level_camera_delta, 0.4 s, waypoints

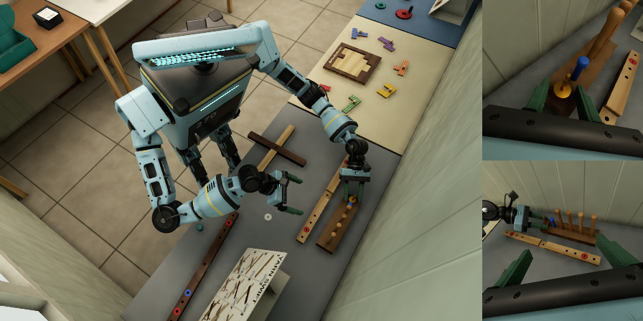R 166 1018 445, 82 57 -7, -8 0 -100, 110. L 412 1194 511, -7 56 -82, -100 0 9, 44. Base. Camera 1240, -3 86 50, 100 4 0

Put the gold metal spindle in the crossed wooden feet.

R500500500 L499511494500500500500
